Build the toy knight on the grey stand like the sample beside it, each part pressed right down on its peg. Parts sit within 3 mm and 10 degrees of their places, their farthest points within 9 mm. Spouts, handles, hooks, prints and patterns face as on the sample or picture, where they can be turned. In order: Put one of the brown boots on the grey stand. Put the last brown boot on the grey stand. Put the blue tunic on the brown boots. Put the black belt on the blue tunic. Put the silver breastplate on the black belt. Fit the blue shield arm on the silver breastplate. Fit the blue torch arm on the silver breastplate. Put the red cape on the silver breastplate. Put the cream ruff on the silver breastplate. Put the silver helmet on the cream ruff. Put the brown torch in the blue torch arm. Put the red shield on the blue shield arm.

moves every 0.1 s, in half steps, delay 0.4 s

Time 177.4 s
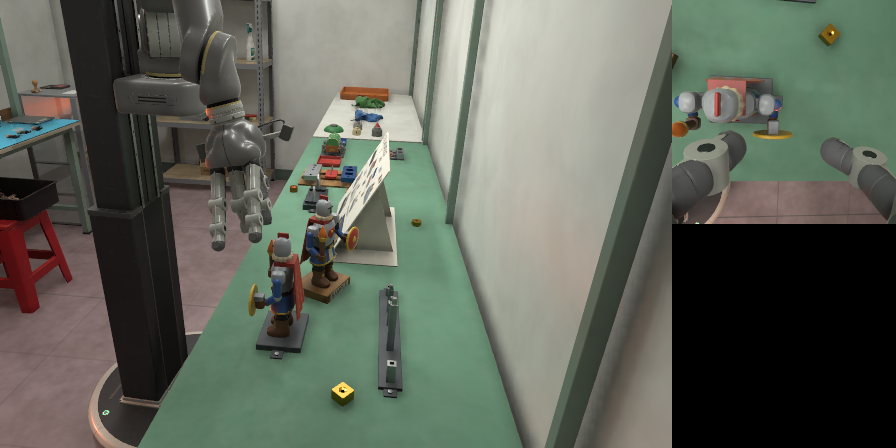C524 R468577446527596489490491401055t500460676i530625657m500538678r470623659e420437512

R499486498
hold
hold
R500500500
hold
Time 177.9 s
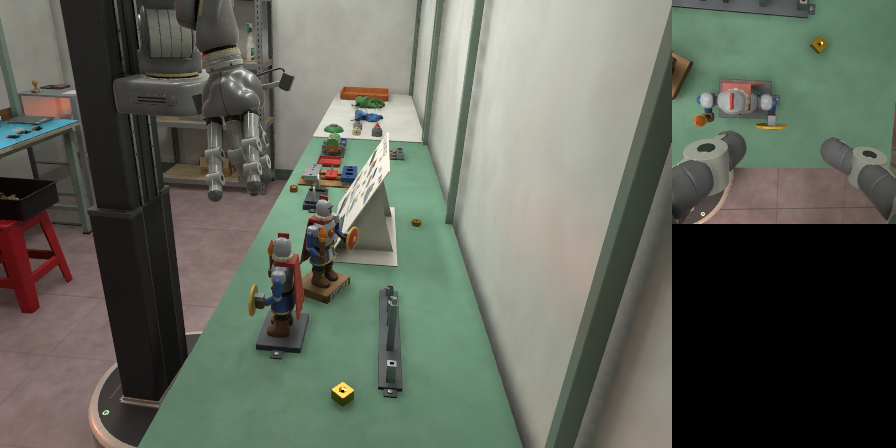C524 R468564446527596489490491401055t500460676i530625657m500538678r470623659e418432520

hold
hold
hold
hold
hold
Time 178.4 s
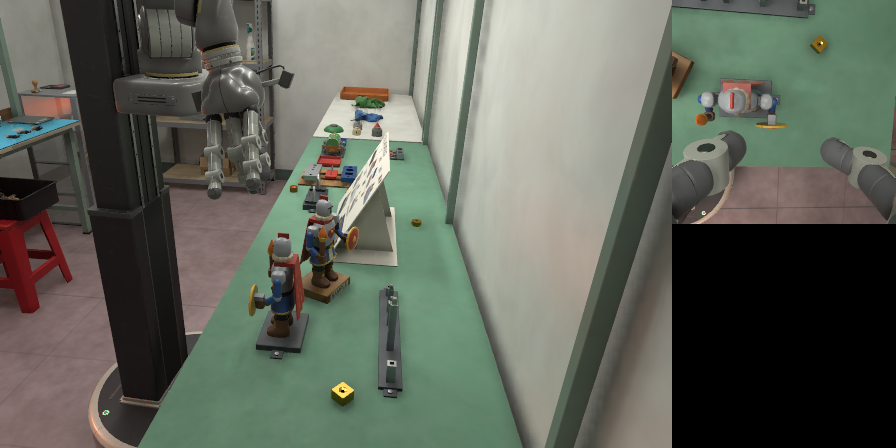C524 R468564446527596489491491401055t500460676i530625657m500538678r470623659e418432520

hold
hold
hold
hold
hold
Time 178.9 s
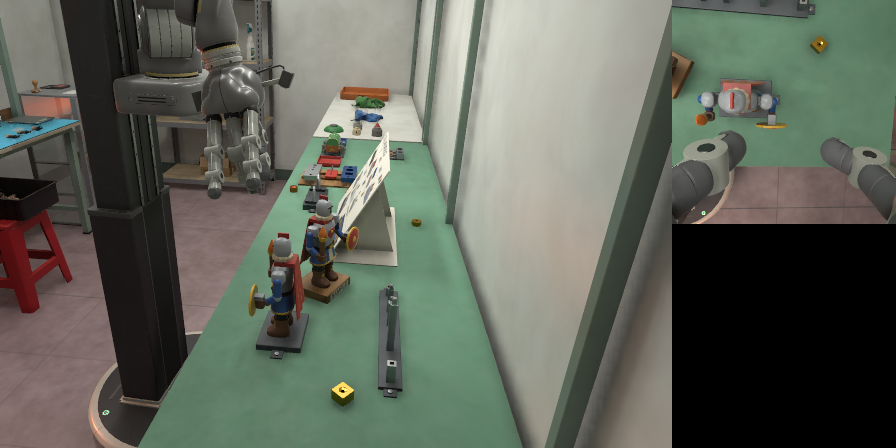C524 R468564446527596489491491401055t500460676i530625657m500538678r470623659e418432520

hold
hold
hold
hold
hold
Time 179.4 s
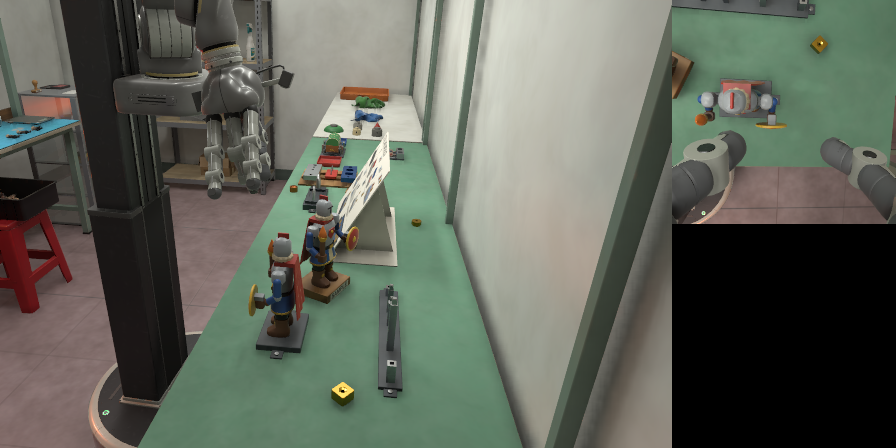C524 R468564446527596489491491401055t500460676i530625657m500538678r470623659e418432520

done
